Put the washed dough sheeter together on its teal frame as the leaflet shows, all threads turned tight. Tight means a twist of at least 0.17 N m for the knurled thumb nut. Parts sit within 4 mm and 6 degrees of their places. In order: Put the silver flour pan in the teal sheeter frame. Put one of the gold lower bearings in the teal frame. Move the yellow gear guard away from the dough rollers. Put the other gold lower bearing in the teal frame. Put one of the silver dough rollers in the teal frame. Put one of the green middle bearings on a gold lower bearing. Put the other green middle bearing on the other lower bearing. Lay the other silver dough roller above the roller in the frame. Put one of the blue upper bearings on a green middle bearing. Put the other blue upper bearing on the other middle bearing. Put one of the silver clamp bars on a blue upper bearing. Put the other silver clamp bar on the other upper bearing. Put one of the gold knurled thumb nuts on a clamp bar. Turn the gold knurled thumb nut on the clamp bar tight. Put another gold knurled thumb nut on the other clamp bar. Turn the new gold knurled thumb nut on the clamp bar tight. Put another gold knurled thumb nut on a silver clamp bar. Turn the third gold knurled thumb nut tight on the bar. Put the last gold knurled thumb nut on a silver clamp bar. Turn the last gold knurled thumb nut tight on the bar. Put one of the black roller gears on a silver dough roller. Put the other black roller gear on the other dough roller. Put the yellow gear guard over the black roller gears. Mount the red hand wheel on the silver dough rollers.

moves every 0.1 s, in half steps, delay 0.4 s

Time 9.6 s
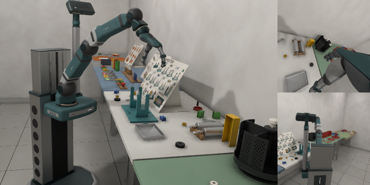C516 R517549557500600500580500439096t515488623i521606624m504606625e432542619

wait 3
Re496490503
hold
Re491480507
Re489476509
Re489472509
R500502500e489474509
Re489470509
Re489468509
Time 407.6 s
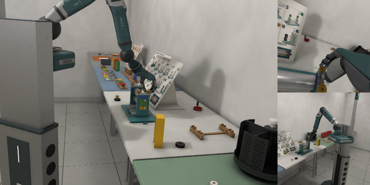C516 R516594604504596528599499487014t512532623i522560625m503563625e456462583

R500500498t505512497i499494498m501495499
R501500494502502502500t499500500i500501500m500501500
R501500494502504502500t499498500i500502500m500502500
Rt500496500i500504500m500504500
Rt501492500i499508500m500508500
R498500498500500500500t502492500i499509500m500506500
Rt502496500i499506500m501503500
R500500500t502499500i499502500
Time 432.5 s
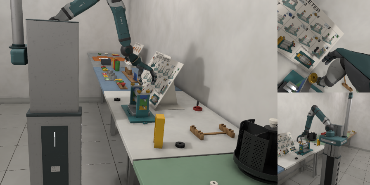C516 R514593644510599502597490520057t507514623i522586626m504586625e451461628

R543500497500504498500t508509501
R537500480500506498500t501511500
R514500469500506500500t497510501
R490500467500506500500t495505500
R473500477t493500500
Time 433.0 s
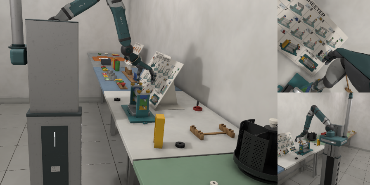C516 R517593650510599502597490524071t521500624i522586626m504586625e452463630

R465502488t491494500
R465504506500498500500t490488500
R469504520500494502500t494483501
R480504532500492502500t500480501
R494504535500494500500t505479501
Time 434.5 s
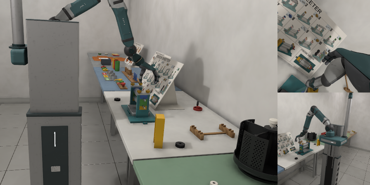C516 R519593646510599502598490519071t536500623i522586626m504586625e453463627

R486502533498490500500t473499501
R502502536498490498500t476500500
R520502531t478503499
R534502518t478506498
R540500499500502498500t480510498
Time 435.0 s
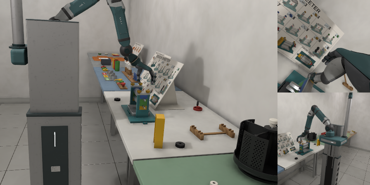C516 R513593645510599502597490520062t530509624i522586626m504586625e451461628

R538500482500504498500t480514498
R520502470500504498500t477515498
R502500468498502498500t473518498
R485500476t469518499
R473500487t458516498
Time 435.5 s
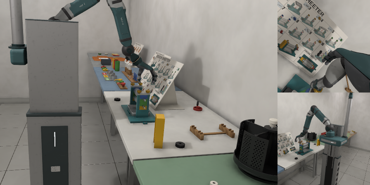C516 R518593649509600503597490521072t523499624i522586626m504586625e453463629

R471500507t454510498
R475500523498486500500t451503498
R484502536496484500500t451496498
R493502539496484500500t455491497
R510504533t460488497
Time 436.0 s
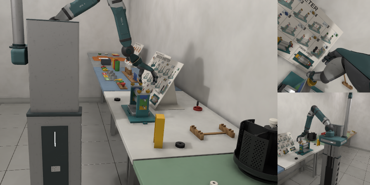C516 R516593643510599503598490515053t542518622i522586626m504586625e452461626

R528504521t464486496
R534504502498498500500t467488495
R526504483498502500500t473487495
R509500475498504498500t505495501
R492498469498506498500t521501505
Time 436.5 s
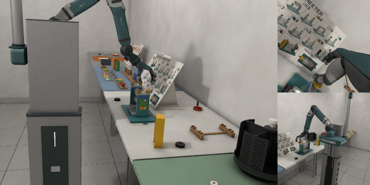C516 R516593649510599503597489521056t521515624i522586626m504586625e452462629

R473500473t520503504
R464500482500502500500t514502502
R473500493
hold
R500500498
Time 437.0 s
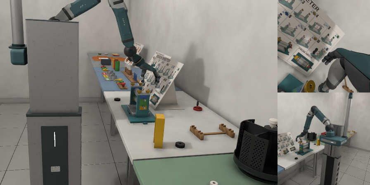C516 R519593643511599502598489518066t505505623i522586626m504586625e453462626

Rt501501500
hold
hold
R492500517500496500500
R486500535500492500500
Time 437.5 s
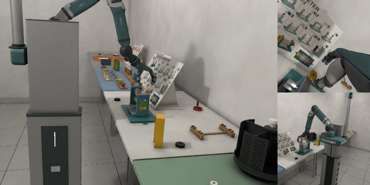C516 R515593641511599502598489518064t514507624i522586626m504586625e452461626

R491500539500492500500
R504498537500494500500t506502501
R523500527t507505501
R537500513t506508501
R539500495500502500500t502510501
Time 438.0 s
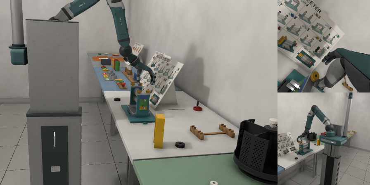C516 R513593645510599502597489522066t510504624i522586626m504586625e451461629

R533500480500506498500t497511501
R514500469500506498500t494508500
R492500467500506500500t492503500
R475500477t494500499
R465502488t494496500
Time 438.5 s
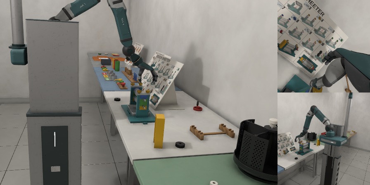C516 R519593649510599502597490522064t524507625i522586626m504586625e453463629

R467502504500498500500t497491500
R473502521500494500500t500488500
R486502531500492500500t505487500
R500502534500494500500t509490500
R521500529t512498501
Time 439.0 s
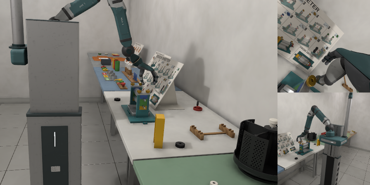C516 R516593643510599502598489519053t511518624i522586626m504586625e452461627

R538500517t513503501
R545500497t508507501
R539500479500506500500t501508500
R518498464500508500500t497508500
R495500457500508500500t492505500
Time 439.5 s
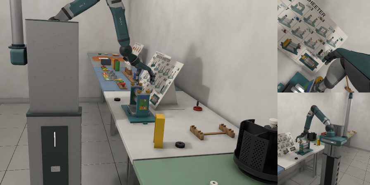C516 R515593650510599502597490524073t516498624i522586626m504586625e452463630

R472500468t493501500
R458502485t492498500
R461502509500496500500t494494500
R472502531500492500500t497492501
R489502537500492500500t502491501
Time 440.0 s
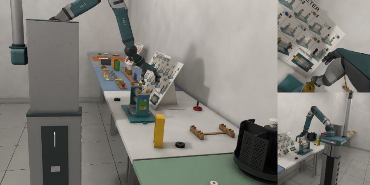C516 R520593643510599502598490518058t521513624i522586626m504586625e453462626

R502502536500494500500t508491501
R516502530t515494501
R530502520502500500500t522499503
R538500503502504500500t527505504
R542500485502508498500t532511504
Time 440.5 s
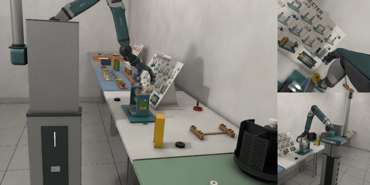C516 R514593647510599502597490523064t498507622i522586626m504586625e451462629

R530500467502512496500t534517504
R511502459502512496500t534520502
R478506463502510500500t529513499
R459502475t519505498
R460502499502500500500t511495500
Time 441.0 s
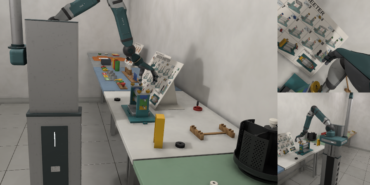C516 R519593647510600501597490523073t500498622i522586626m504586625e453463628

R469506524500494500500t508485502
R482506534500492500500t504476503
R496504532500494500500t498474502
R519500523500496500500t488489501
R535500514t485498501
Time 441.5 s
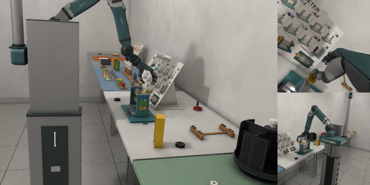C516 R515593644511599502597489520041t532530620i522586626m504586625e451461628

R536500498500502500500t486503501
R529500479500506500500t490503501
R513498463500508500500t492502500
R495500457500508500500t491500500
R472500468t492498500
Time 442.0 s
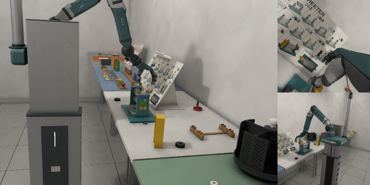C516 R518594650510599502597490524066t523505624i522586626m504586625e453463630

R460498483500502498500t497498500
R471500492t501499500
Rt503500500
hold
hold
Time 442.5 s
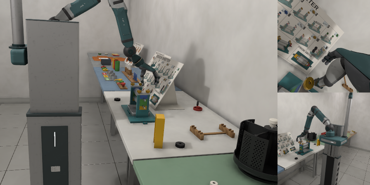C516 R517594642510599502598490518063t513508625i522586626m504586625e452462626

hold
R492500517500496500500
R488500535500492500500
R493500539500492500500
R504498537500494500500
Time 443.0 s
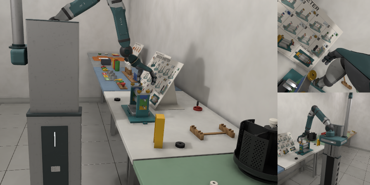C516 R515594641511599502598489518063t515508625i522586626m504586625e452462626

R523498529500496500500t507505501
R538500517t506508501
R543500497500504500500t503511500
R537498478500506500500t498513500
R517498462500508498500t494508500
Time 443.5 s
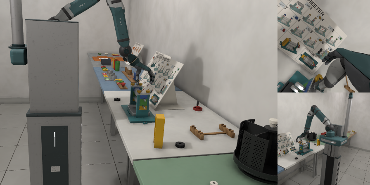C516 R513594649510599502597490524071t513500624i522586626m504586625e452462630

R495500457500508498500t496502500
R473500471t497497500
R461500485
R465500508500498500500t500495500
R476500529500494500500t501495500
